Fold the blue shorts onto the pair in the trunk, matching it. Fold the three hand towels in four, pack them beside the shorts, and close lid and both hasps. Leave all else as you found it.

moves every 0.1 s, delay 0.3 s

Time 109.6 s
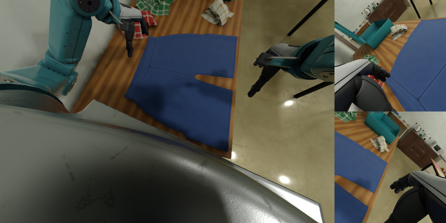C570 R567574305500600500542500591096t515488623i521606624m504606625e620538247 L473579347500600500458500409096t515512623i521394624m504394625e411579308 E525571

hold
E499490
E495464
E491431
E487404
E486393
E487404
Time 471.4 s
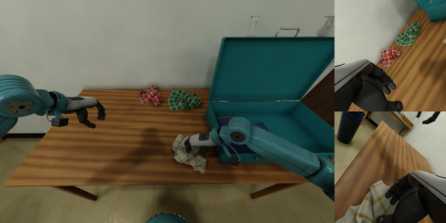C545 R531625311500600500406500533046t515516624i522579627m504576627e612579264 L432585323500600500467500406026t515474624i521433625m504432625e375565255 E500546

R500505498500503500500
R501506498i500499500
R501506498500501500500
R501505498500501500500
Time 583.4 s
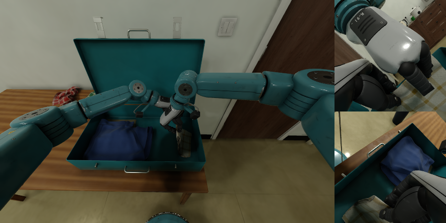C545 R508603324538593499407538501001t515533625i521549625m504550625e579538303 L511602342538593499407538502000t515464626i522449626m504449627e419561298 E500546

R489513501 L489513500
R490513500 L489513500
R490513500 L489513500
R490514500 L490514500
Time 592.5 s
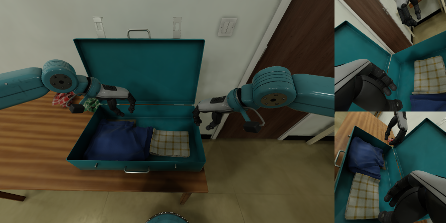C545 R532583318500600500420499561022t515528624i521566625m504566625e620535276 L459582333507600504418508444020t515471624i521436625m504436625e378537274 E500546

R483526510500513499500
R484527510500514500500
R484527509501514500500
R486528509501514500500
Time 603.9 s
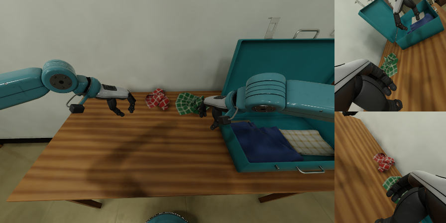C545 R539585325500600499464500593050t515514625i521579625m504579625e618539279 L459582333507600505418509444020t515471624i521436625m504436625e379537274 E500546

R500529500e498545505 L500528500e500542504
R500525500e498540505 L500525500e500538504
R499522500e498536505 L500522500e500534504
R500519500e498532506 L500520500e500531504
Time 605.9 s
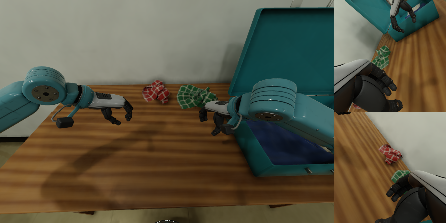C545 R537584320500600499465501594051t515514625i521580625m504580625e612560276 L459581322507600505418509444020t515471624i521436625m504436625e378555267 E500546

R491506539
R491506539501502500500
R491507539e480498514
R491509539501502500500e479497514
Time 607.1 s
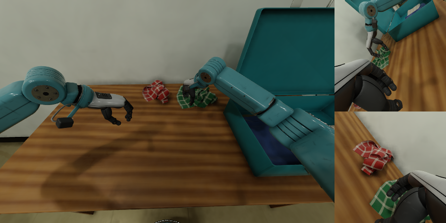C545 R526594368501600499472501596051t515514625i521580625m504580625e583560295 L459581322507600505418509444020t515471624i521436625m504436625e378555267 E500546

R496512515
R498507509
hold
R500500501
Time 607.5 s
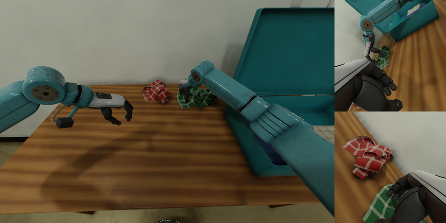C545 R523601380500600499474502597051t515514625i521580625m504580625e571559298 L459581322507600505418509444020t515471624i521436625m504436625e378555267 E500546

hold
hold
R500507502500499500500
R499516504501498500500
R499522505501498500500
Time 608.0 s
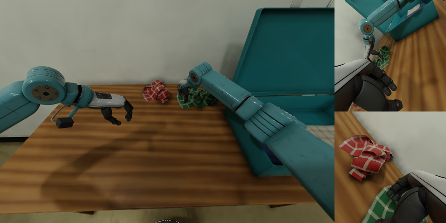C545 R522603382500600499475501597051t515514625i521580625m504580625e568559299 L459581322507600505418509444020t515471624i521436625m504436625e378555267 E500546

R499522505500498500500
R499515503500499500500
hold
hold
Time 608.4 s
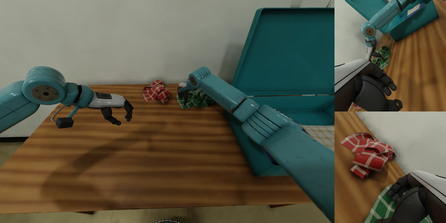C545 R522608384500600500473500596051t515514625i521580625m504580625e566561298 L459581322507600505418509444020t515471624i521436625m504436625e378555267 E500546

hold
hold
R501501500
R501502500
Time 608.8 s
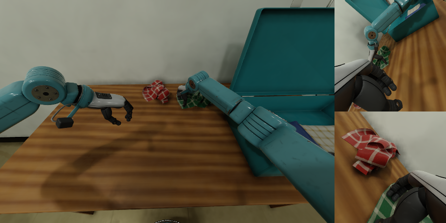C545 R521612385500600500472500596051t515514625i521580625m504580625e564562298 L459581322507600505418509444020t515471624i521436625m504436625e378555267 E500546

R500503500
R499503500
R500503500
R500504500
hold
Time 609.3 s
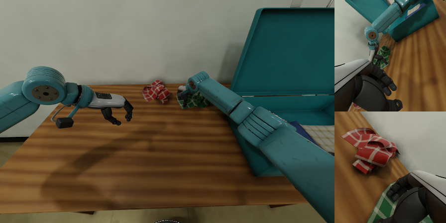C545 R522613385500600500472500596051t515514625i521580625m504580625e564562298 L459581322507600505418509444020t515471624i521436625m504436625e378555267 E500546

Rt501500500
hold
hold
Rt501505500i500496500m500496500
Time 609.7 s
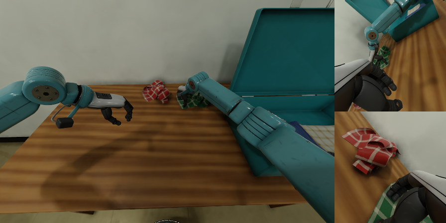C545 R522613385500600500472500596051t515513624i521580625m504580625e564562298 L459581322507600505418509444020t515471624i521436625m504436625e378555267 E500546

Ri500495500
Rm500495500
Rt500505500i500496500m500496500
R500503500i500496500m500496500
Rt500505500i500496500m500496500
Ri500496500m500496500
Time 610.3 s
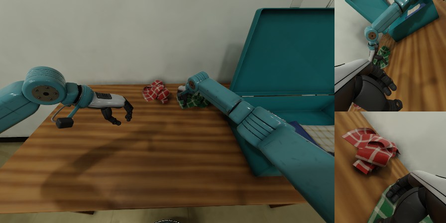C545 R521613385500600500472500596045t515515624i521576625m504575625e564562298 L459581322507600505418509444020t515471624i521436625m504436625e378555267 E500546

Rt501505500i500496500m500496500
Rt501505500i500496500m500496500
Rt501505500i500496500m500496500
R501504500t500506500i500496500m500496500
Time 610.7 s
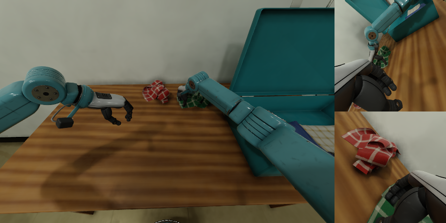C545 R521613385500600500472500596038t515518625i521572625m504571625e564562298 L459581322507600505418509444020t515471624i521436625m504436625e378555267 E500546

Rt500506500i500496500m500496500
Ri500496500m500496500
R500504500t500506499i500496500m500496500
Rt500507499i500496500m500496500
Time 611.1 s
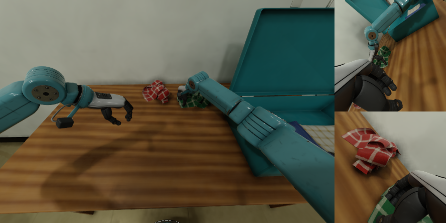C545 R522613385500600500472500596030t515521625i521567625m504566625e564562298 L459581322507600505418509444020t515471624i521436625m504436625e378555267 E500546

R500503500t500506500i500496500m500496500
Rt500505500i500496500m500496500
Rt500504500i500495500m500495500
R501504500t500505500i500495500m500495500
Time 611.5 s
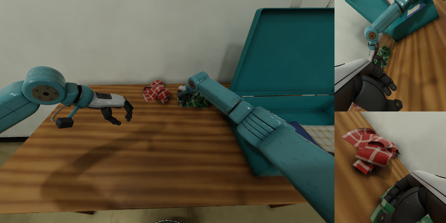C545 R521613385500600500472500596020t515527624i521563625m504561625e564562298 L459581322507600505418509444020t515471624i521436625m504436625e378555267 E500546

Rt500505500i500495500m500495500
Rt500505500i500495500m500495500
Rt500506500i500495500m500495500
Rt500502500i500494500m500495500
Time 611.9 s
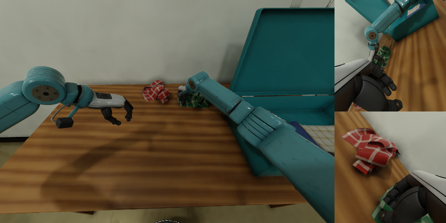C545 R522613385500600500472500596011t515531625i521557625m504556625e564562298 L459581322507600505418509444020t515471624i521436625m504436625e378555267 E500546

Ri500493499m500494499
R501504500i500492498m500494499
Rt501509498i499495498m500499499
Rt501513497i499495498m500499499
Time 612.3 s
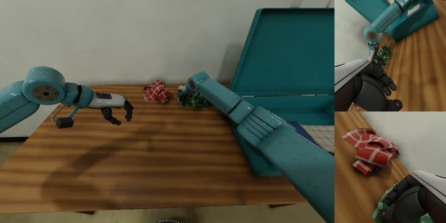C545 R521613385500600500472500596006t514532625i521554627m504551626e564562298 L459581322507600505418509444020t515471624i521436625m504436625e378555267 E500546

Rt501515496i499494498m500498498
hold
hold
hold
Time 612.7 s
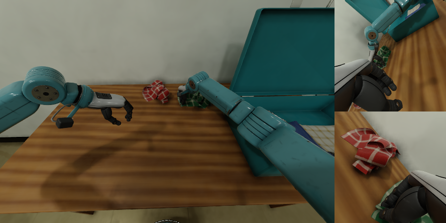C545 R522613385500600500472500596000t515533625i521548625m504549625e564562298 L459581322507600505418509444020t515471624i521436625m504436625e378555267 E500546

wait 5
R500504499
hold
hold
R500504500
hold
hold
hold
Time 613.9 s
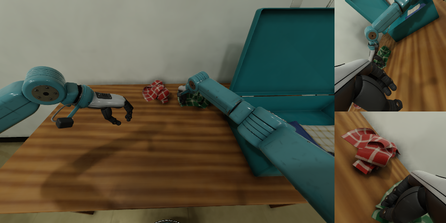C545 R522613385500600500472500596000t515535625i521549625m504549625e564562298 L459581322507600505418509444020t515471624i521436625m504436625e378555267 E500546

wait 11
R500503500
hold
R500504500
hold
hold
hold
hold
hold
R500498498
R500495496
R500489495
R500485494500499500500
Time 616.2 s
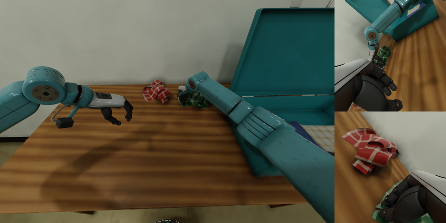C545 R522613385500600500472500596000t515535625i521549625m504549625e564562298 L459581322507600505418509444020t515471624i521436625m504436625e378555267 E500546

R499482493
R500482493
R499483492499499500500
R499483492
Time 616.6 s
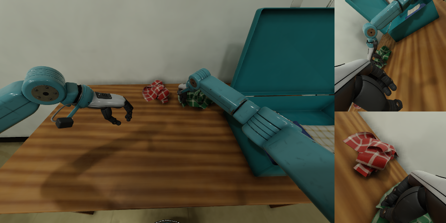C545 R522608382500600500471500596000t515535625i521549625m504549625e567562298 L459581322507600505418509444020t515471624i521436625m504436625e378555267 E500546

R499483492
R499483492500499500500
R499484491
R499484491500499500500
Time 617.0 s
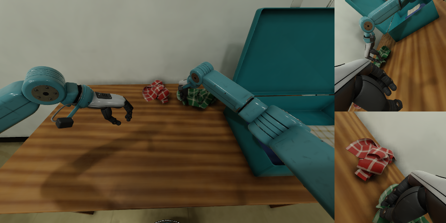C545 R521600379500600500470500595000t515535625i521549625m504549625e571560298 L459581322507600505418509444020t515471624i521436625m504436625e378555267 E500546

R499485492500499500500
R499487493
R499490495499499500500
R499493496
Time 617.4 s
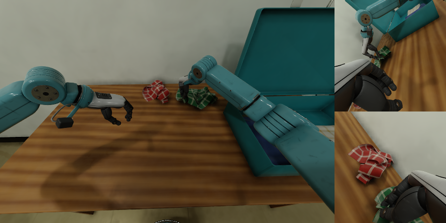C545 R521593375500600500469500595000t515535625i521549625m504549625e574559298 L459581322507600505418509444020t515471624i521436625m504436625e378555267 E500546

R500496498
hold
hold
hold
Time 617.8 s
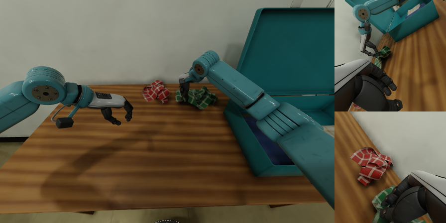C545 R520590373500600500468500595000t515535625i521549625m504549625e576558298 L459581322507600505418509444020t515471624i521436625m504436625e378555267 E500546

hold
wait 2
R500493498 L499498500497499498500t500502500i500497500m500497500
R501484495 L497496501494497496500t500508500i500492500m500492500
R502474493 L495494502492495495500t500508500i500491500m500491500
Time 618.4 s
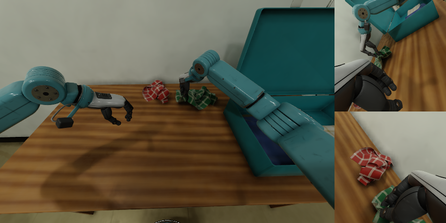C545 R521589373500600500468500595000t515535625i521549625m504549625e576558298 L459581322507600505418509444020t515471624i521436625m504436625e378555267 E500546

R502469491e507485502 L495494503490495494500
R501466491e507483502 L495493503489494492500t500503500
R501467490e505484502 L496493502489494492500
R501466489 L496493502489494492500
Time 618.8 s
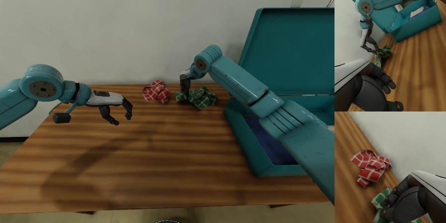C545 R521583372500600500468500595000t515535625i521549625m504549625e577556298 L458580322512599498420508440032t515477625i521430626m504430625e378555267 E500546

R501466489 L496493502489494492500
R501467489500500500500 L496493502489494492500
R501467488 L497493502489494493500
R501467487 L497493502489494493500
